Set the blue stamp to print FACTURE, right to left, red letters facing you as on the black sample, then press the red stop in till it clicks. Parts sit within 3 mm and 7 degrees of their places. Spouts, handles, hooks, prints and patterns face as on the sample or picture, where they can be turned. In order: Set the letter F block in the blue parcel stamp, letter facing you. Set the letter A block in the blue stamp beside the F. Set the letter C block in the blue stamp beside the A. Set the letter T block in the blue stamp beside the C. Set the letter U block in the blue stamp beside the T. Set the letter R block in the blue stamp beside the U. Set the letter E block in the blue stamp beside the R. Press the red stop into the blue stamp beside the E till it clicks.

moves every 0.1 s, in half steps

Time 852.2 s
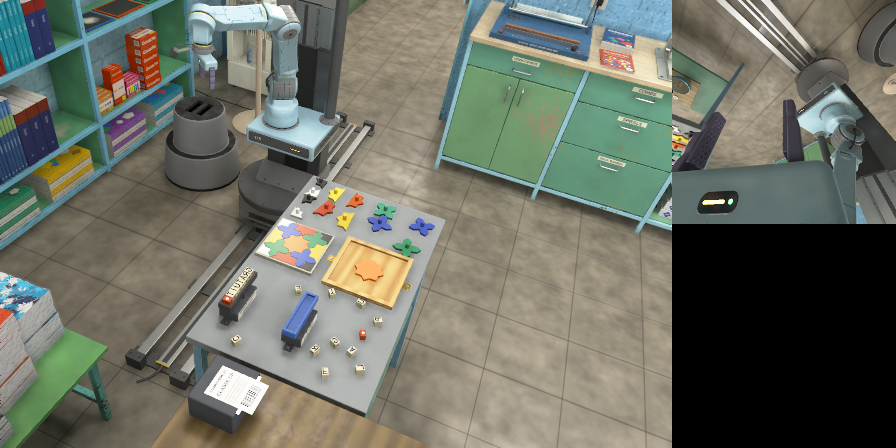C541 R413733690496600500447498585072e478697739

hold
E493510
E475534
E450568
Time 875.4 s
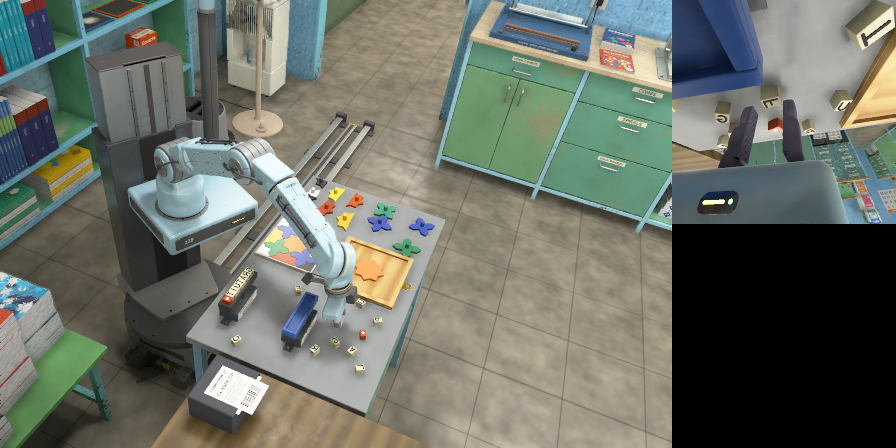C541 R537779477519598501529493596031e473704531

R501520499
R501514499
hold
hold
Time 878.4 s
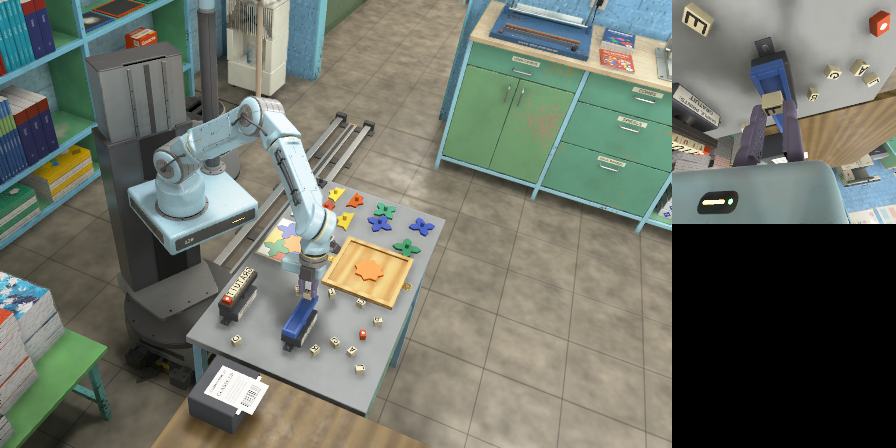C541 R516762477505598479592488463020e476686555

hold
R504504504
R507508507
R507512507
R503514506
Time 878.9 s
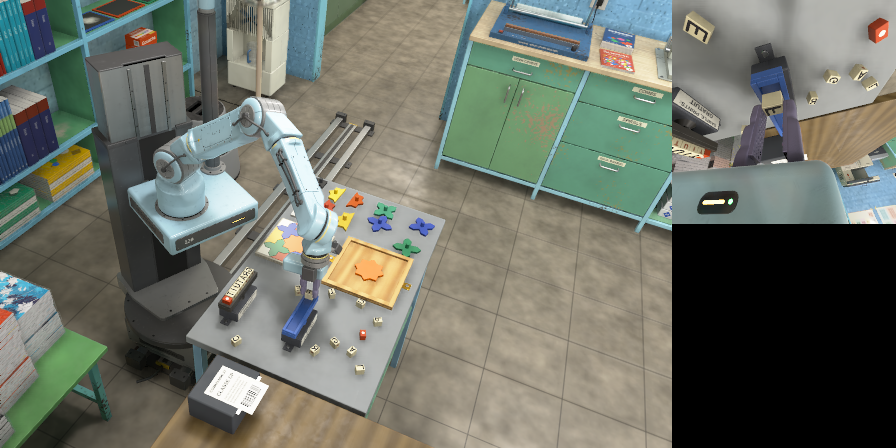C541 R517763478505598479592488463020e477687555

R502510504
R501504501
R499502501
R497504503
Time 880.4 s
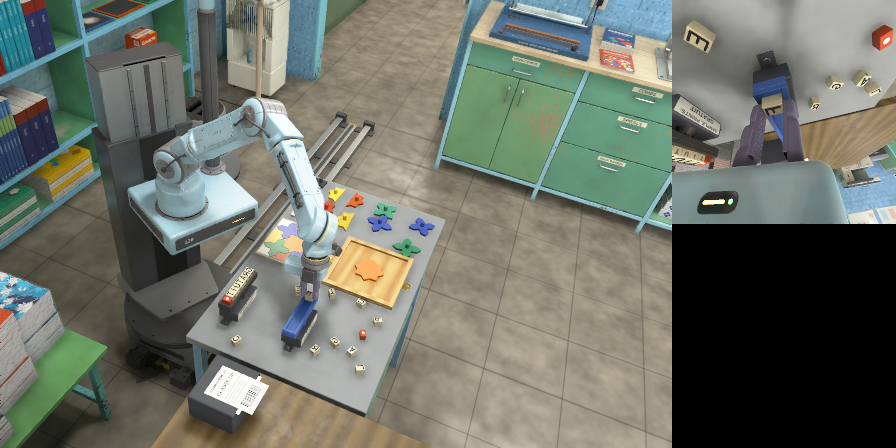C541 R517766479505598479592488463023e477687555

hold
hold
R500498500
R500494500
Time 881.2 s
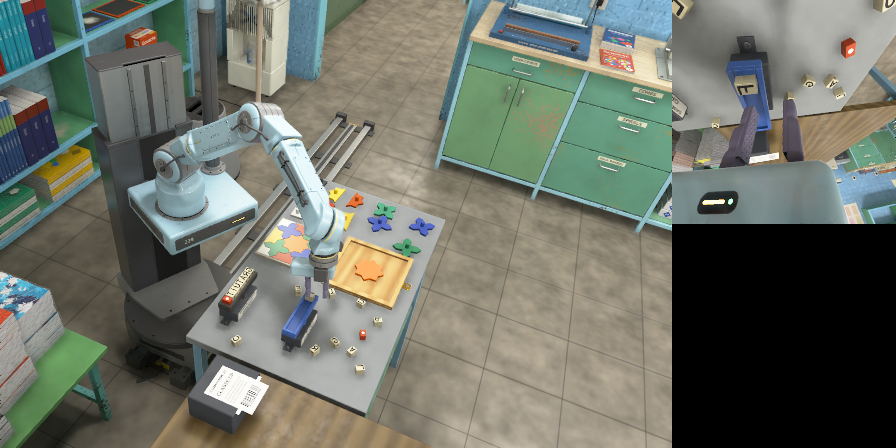C541 R525759473510597478599488493030e476688551

R572516438485404505500
R573534437479402505500
R570548440477410504500
R562562443482430502500
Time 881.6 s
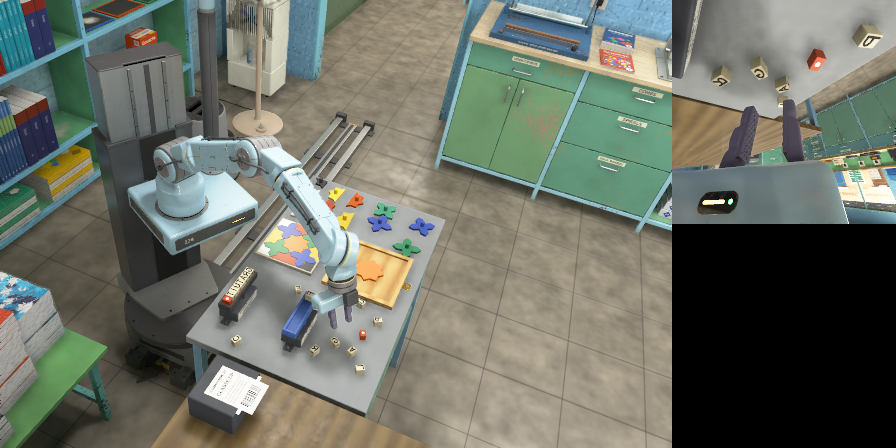C541 R540767460523594475581496559030e477703536

R545562455487454502500
R525542477493478502500
R511518494
R503506500499500499500
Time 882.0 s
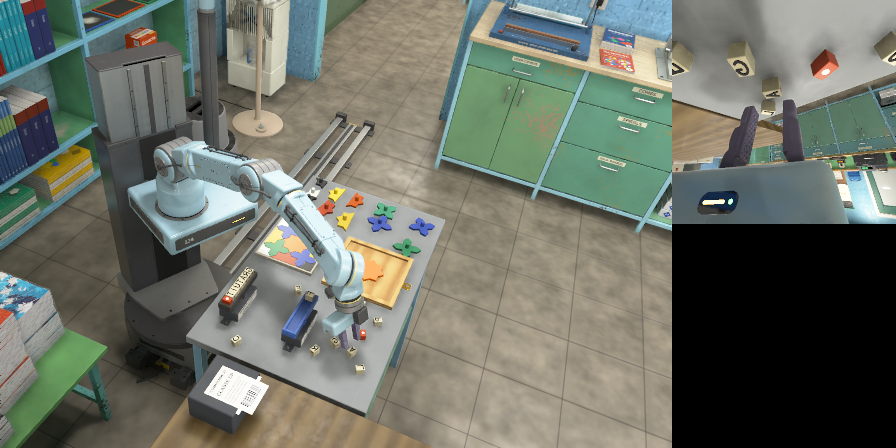C541 R545775455525593474571500570030e479716529

hold
R500500500
hold
R501504499
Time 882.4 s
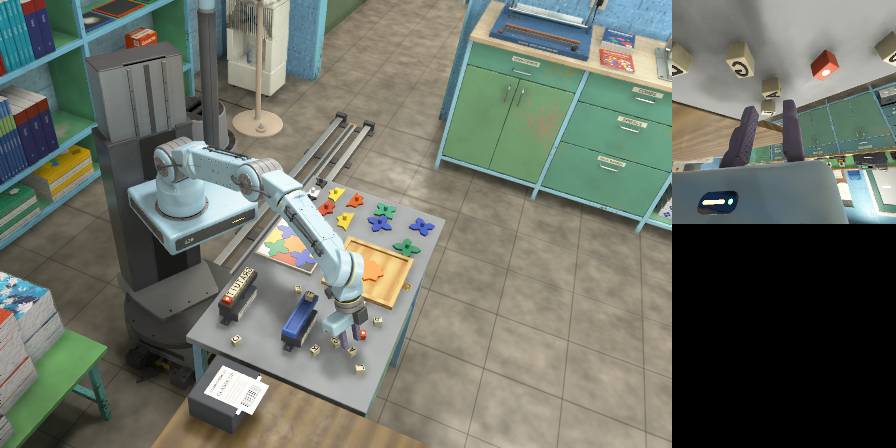C541 R545775455526593474571500570030e479716529

R504512496
R504522493
R504526493
R504522493
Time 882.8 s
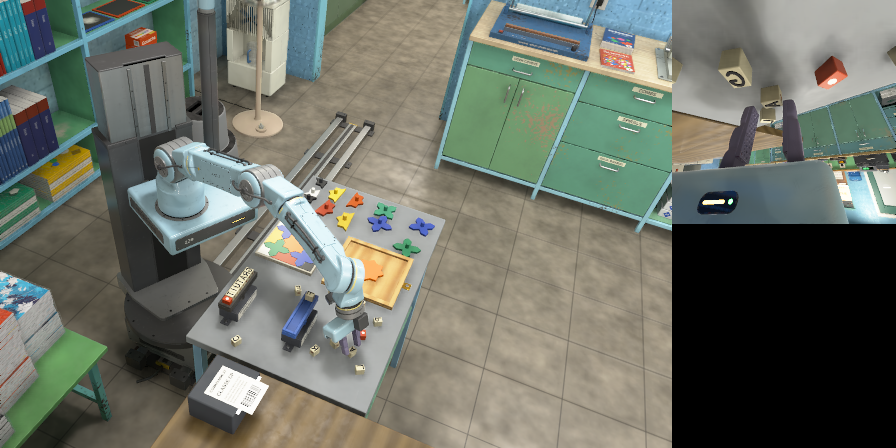C541 R546780454526593474571500570030e480720528

R504518493
R503514494
hold
hold
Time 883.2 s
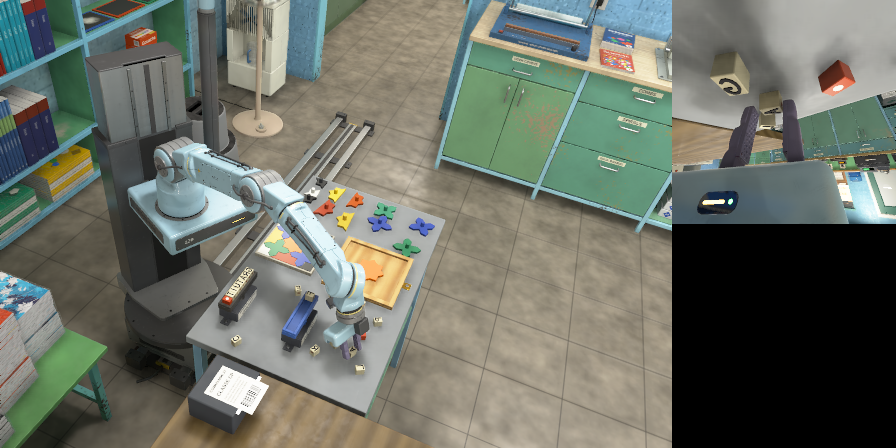C541 R546782453526593474571500570030e480723527

R500500500500500500484
hold
hold
hold
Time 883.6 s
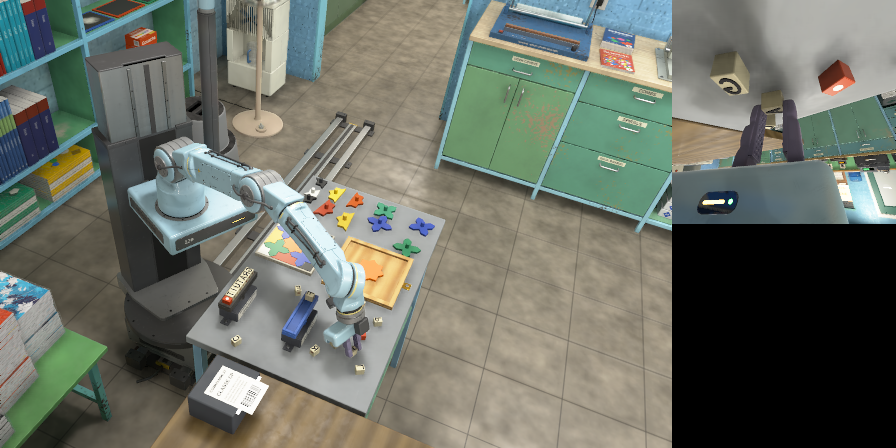C541 R546782453526593474571500570020e480723527

hold
R500500500500500500492
hold
R500496500
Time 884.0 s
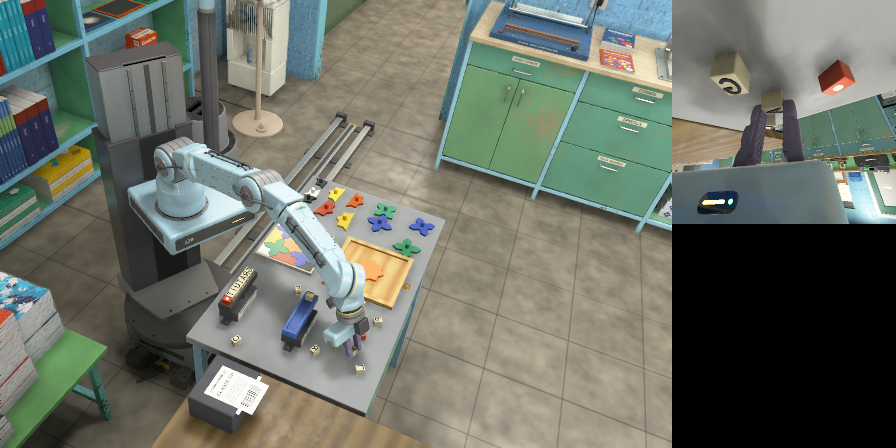C541 R546782453526593474571500570019e480723527

R500488500
R493462504500506500500
R482432510503516500500
R465420522506536500500
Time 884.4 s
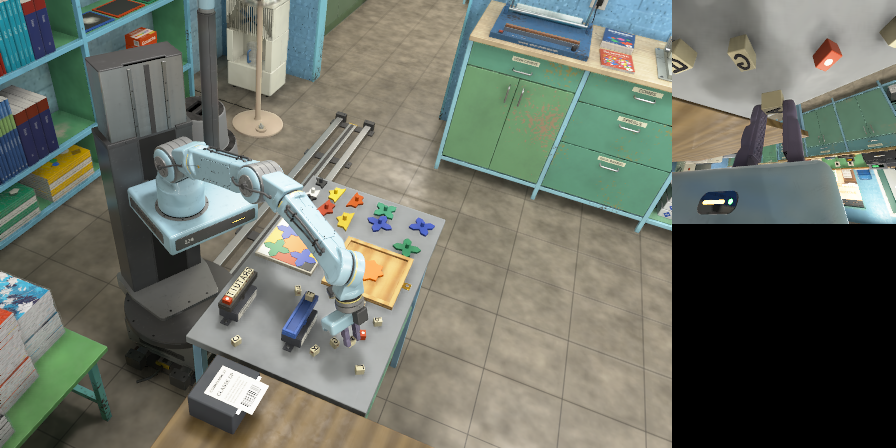C541 R543771454524593473577499563019e479717529

R449430534506558500500
R436444542506574500500
R429460543503582500500
R428476545501584499500
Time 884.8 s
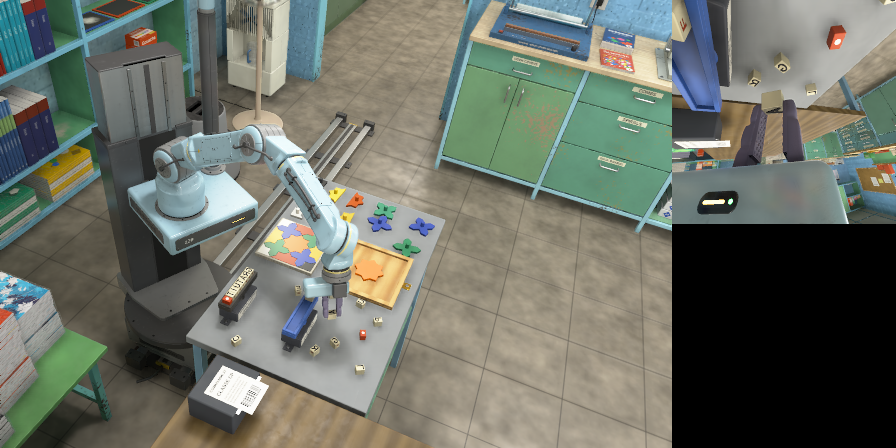C541 R529760463508594467599496512019e478698543

R426486546499582499500
R431502545496574499500
R443518540494556500500
R464520527497534500500
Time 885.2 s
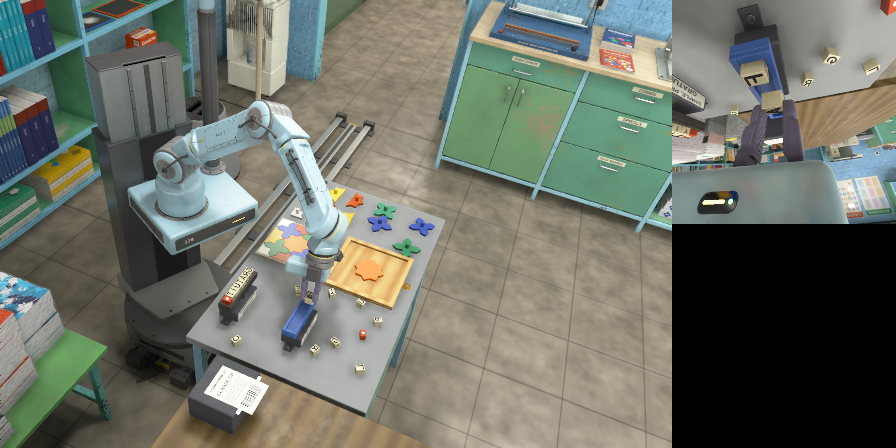C541 R516762472493593465593494464019e481690557

R486516512e512504517
hold
R501504501
hold
hold
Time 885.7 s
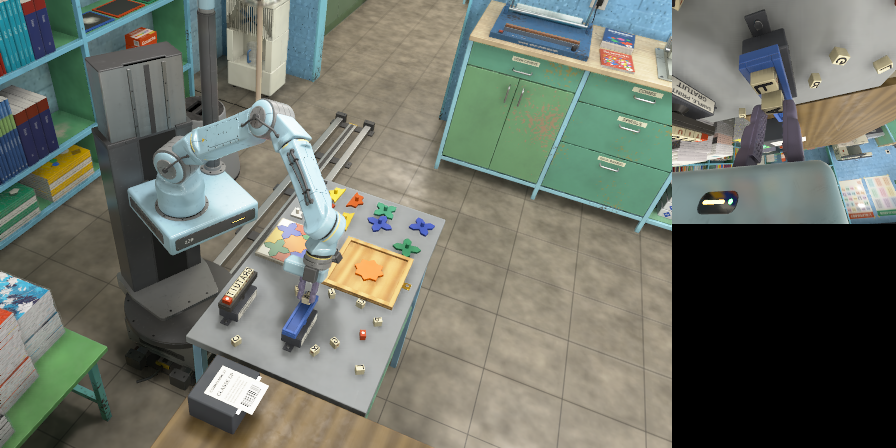C541 R515763473492593465592494462019e482690559

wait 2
R502506504
R503510508
R503508506
R500506503
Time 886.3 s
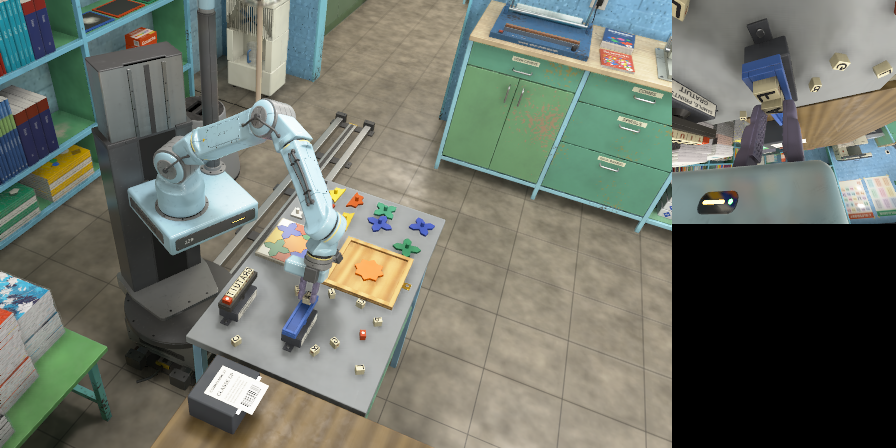C541 R515765474492593465592494462019e483690560

R499504501
R499504501
R500506503
R500510503
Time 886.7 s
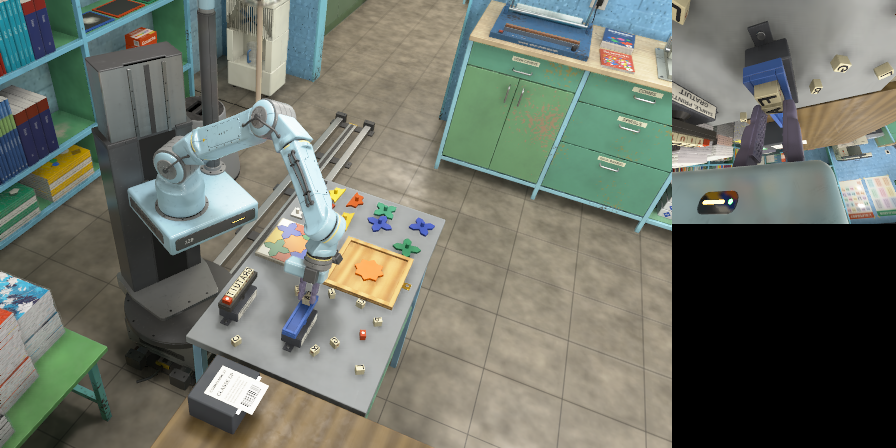C541 R515766475492593465592493462019e483690560

hold
hold
R500500500
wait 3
R500500500500500500511
hold
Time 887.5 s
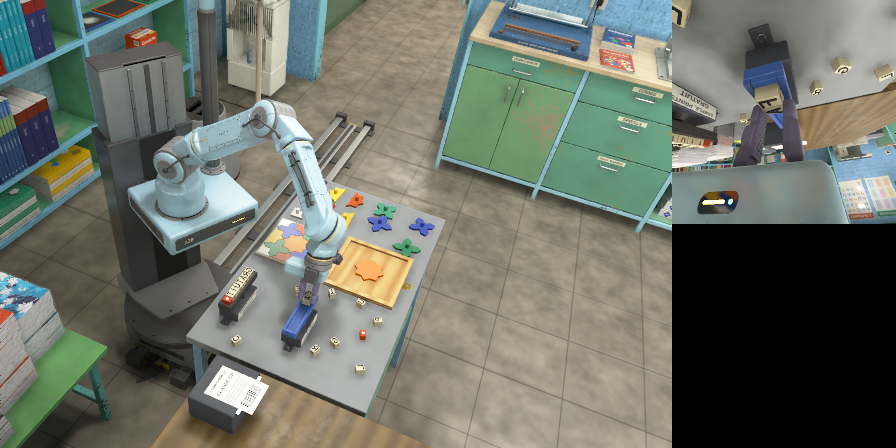C541 R515766475492593465592494462020e483691560

hold
hold
R500498500
R504494498
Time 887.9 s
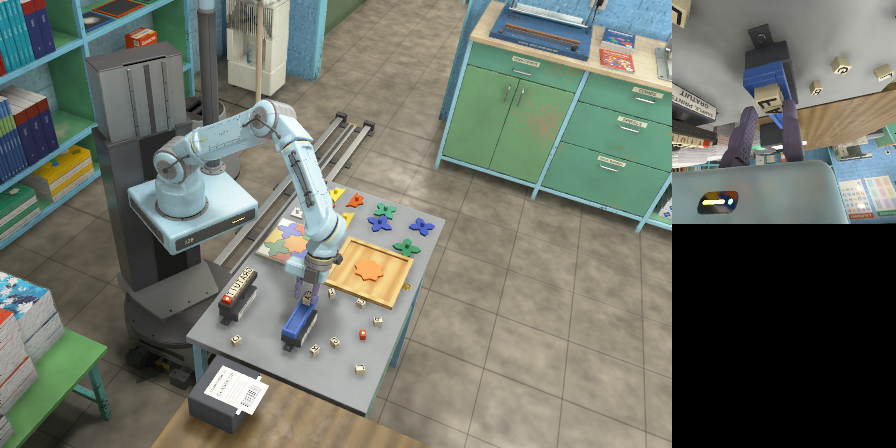C541 R516766475492593465592494462031e483691560

R500486492500510497500
R482476481501530487500
R461474469502552474500
R439484462503572465500
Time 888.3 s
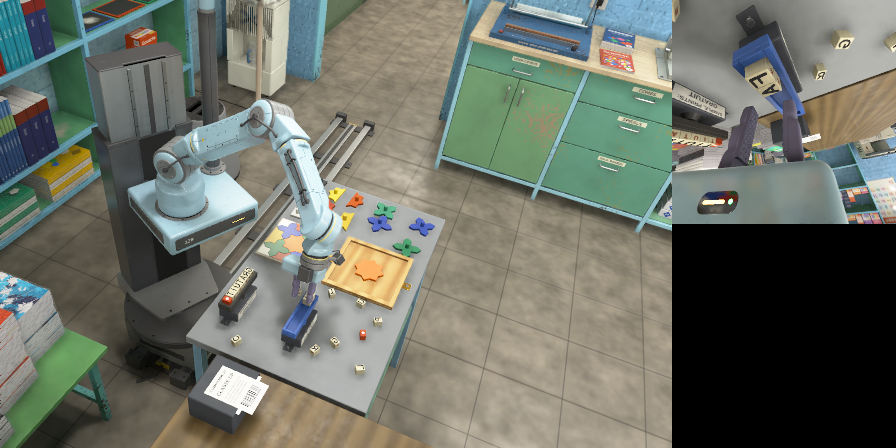C541 R512761471494594467581485443031e481690558

R425498460507588460500
R418506459509594459500
R417510460511596461500
R418514464514594464500
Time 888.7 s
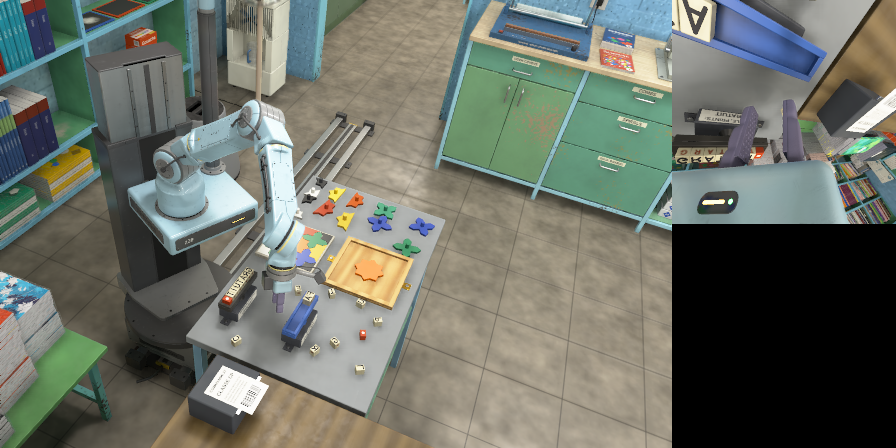C541 R495762462503597475518475405031e475688550

R417520466516596466500
R417526469517594470500
R418536470519588474500
R430548475516572480500
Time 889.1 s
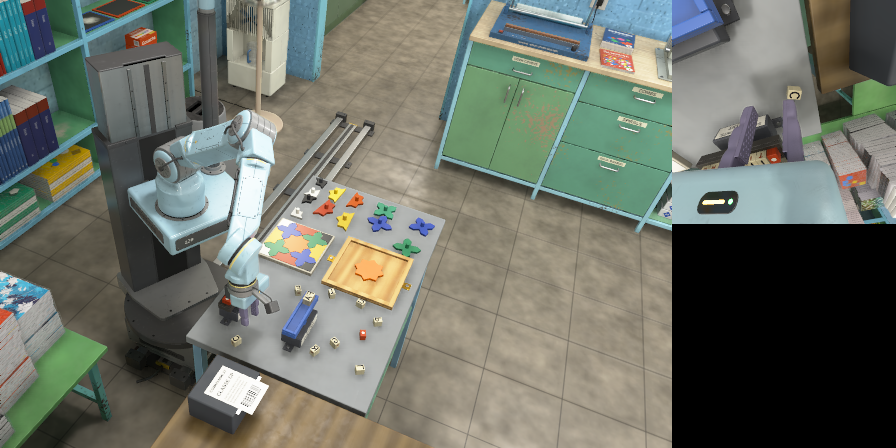C541 R476768455511598483446492416031e471692540

R450548483512550487500
R474534492505524494500
R494516497501506499500
R501504501
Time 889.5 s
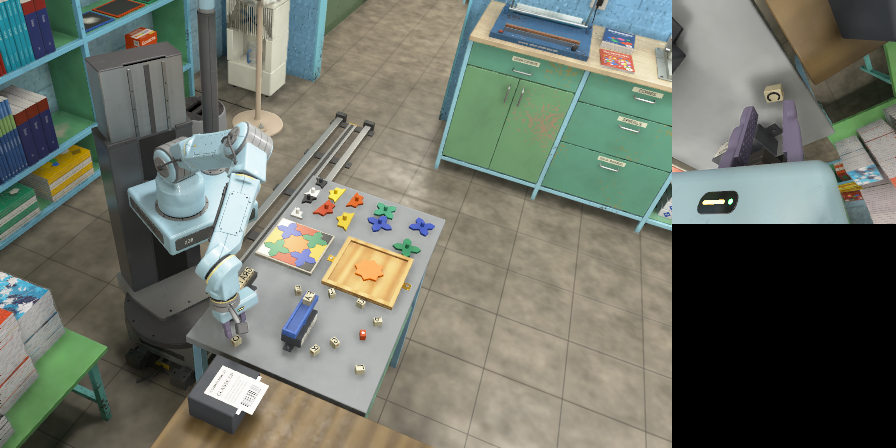C541 R469776453514598486428500431031e470696535

hold
R500500500
hold
hold
R501510499
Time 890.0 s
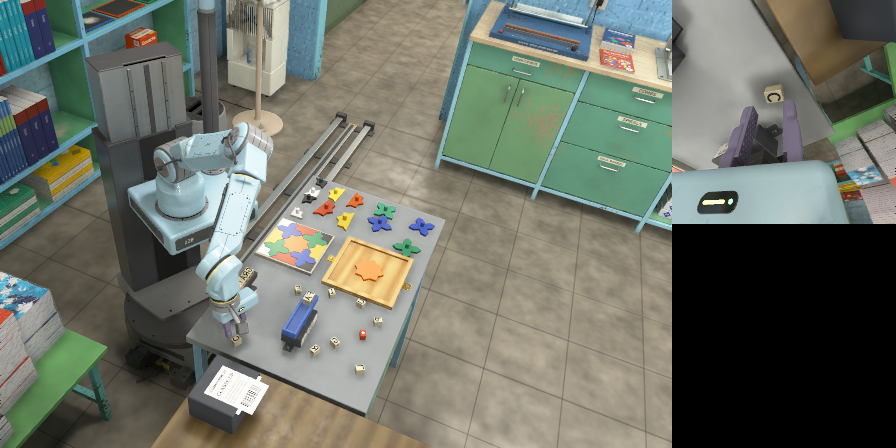C541 R469776453514598486428500430031e470696535

R501520499
R501524499
R500524500
R501520501
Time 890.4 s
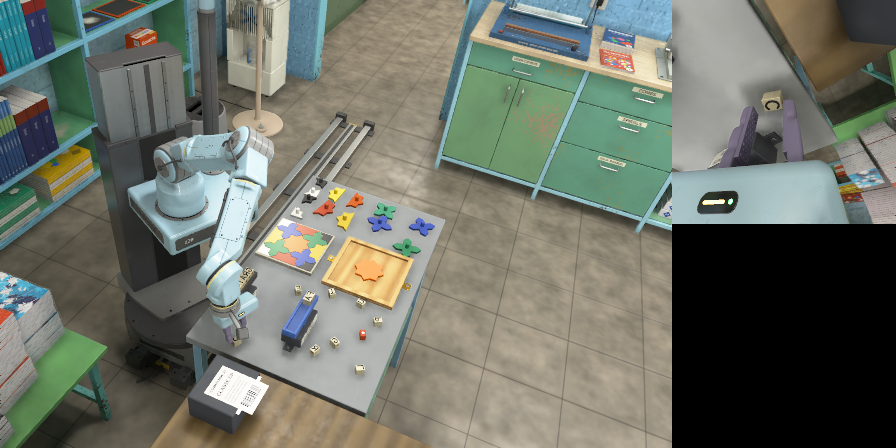C541 R470780452514598486428500430031e471698534

R501514501
R501508501
hold
R500500500
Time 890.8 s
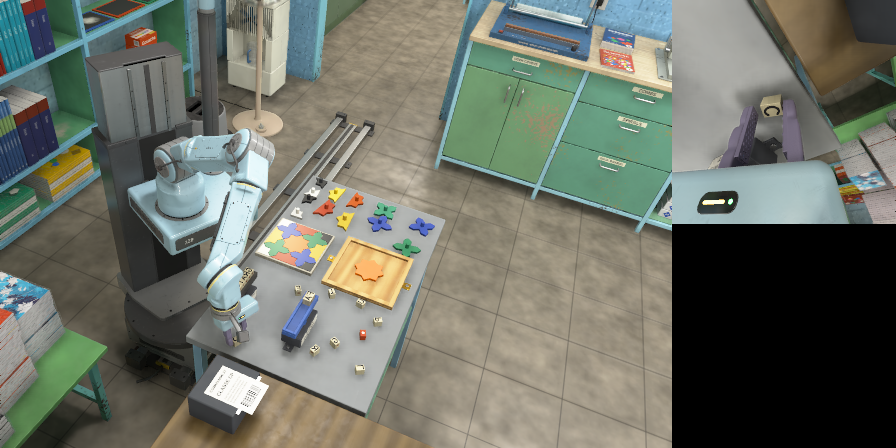C541 R470783452514598486428500430031e471699533

hold
R500500500500500500484
hold
hold
hold
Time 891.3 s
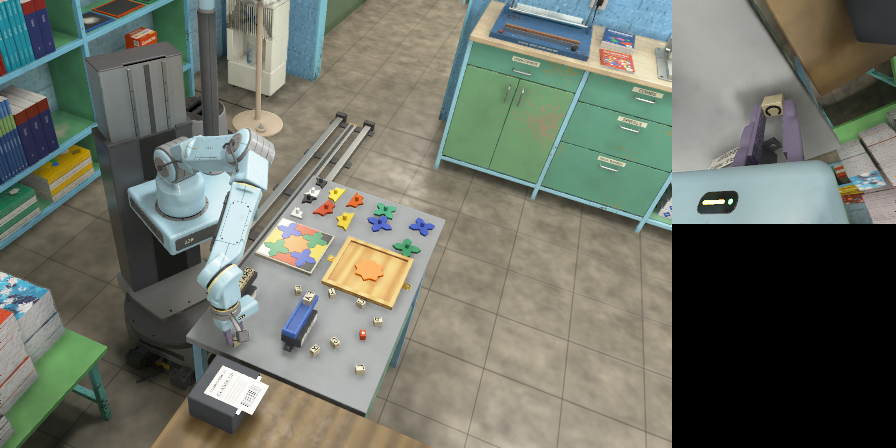C541 R470783452514598486428500430020e471699533

hold
R500500500500500500492
R500498500
R500492500
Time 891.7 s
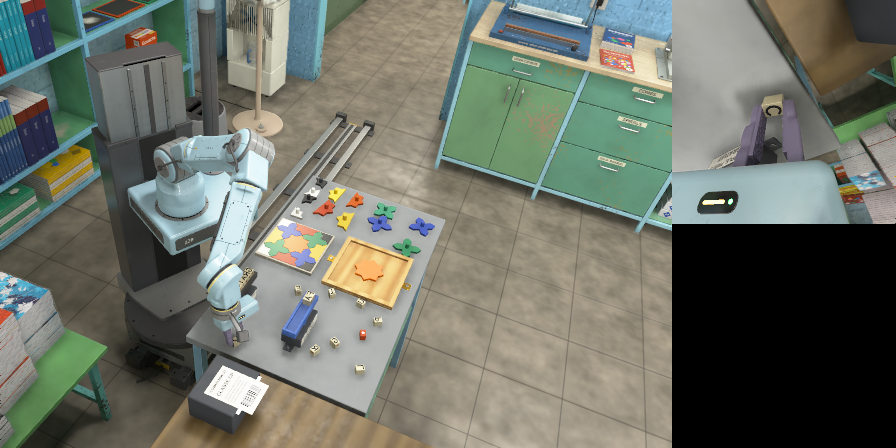C541 R470782452514598486428500430019e471699534

R503482500500498500500
R516452504497484500500
R530424509496464502500
R550424517495436506500
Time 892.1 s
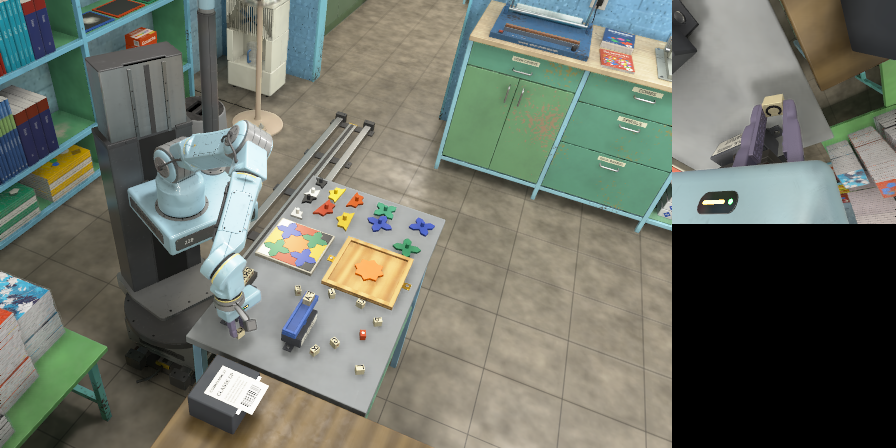C541 R473772453515598486438498421019e469694537

R566442521493412507500
R576458524493402507500
R573468527495400506500
R574478529497398506500
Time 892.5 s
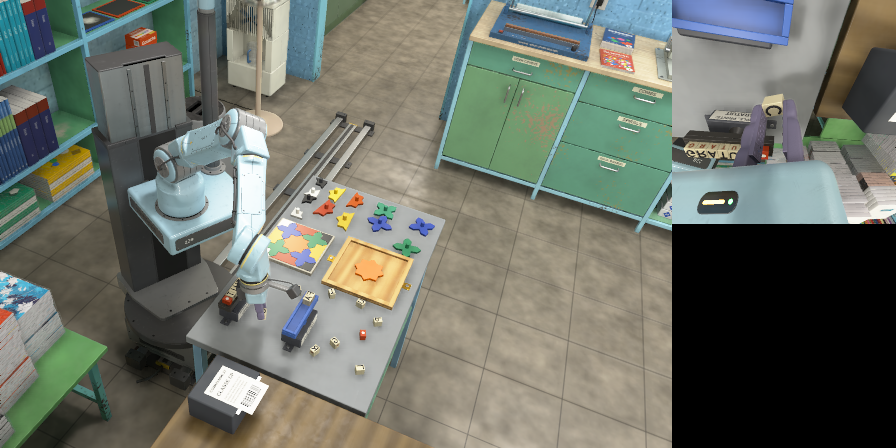C541 R489762459517598493506491401019e466688539

R575484529500398506500
R576492533503396503500
R575498534506398500500
R569508535507412498500
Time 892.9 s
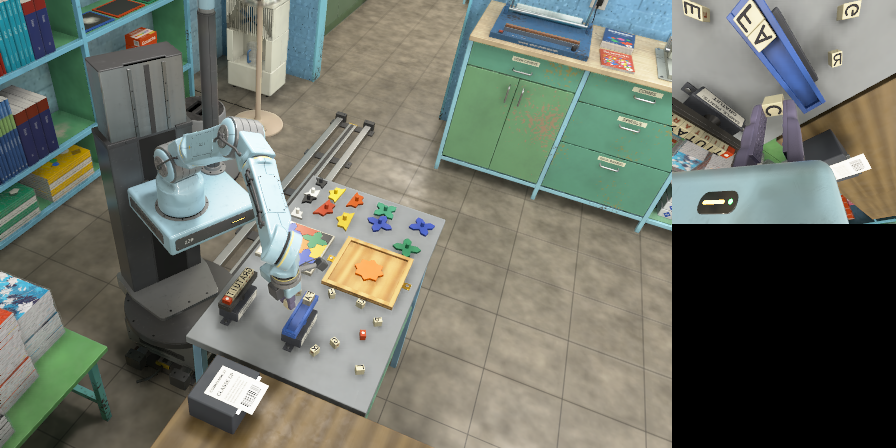C541 R505759466515599507575493434019e466692535

R559520531508432497500
R536520520506460497500
R511514505
R501506501
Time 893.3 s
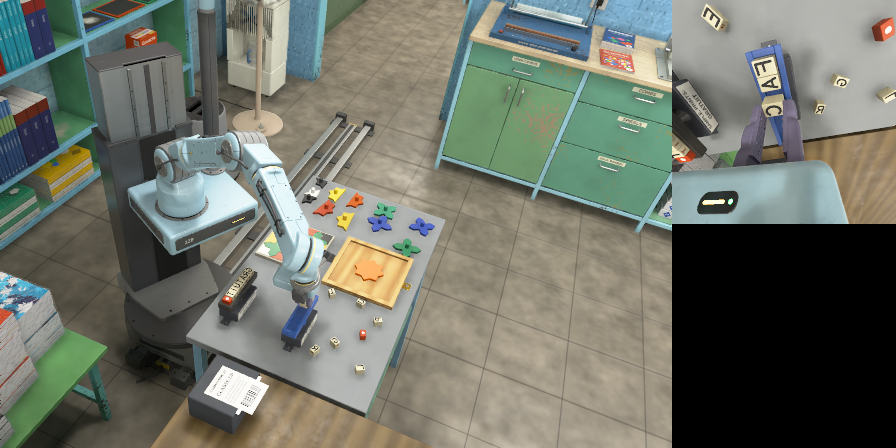C541 R514763470513598515592494462019e468697532

hold
hold
hold
R502506504
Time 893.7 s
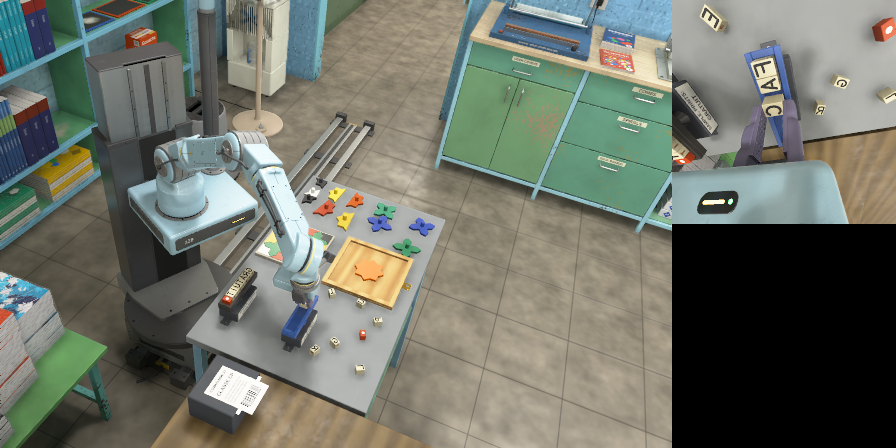C541 R514763470513598515592494461019e468697532

R503510506
R503508503
R500506500
R499504501
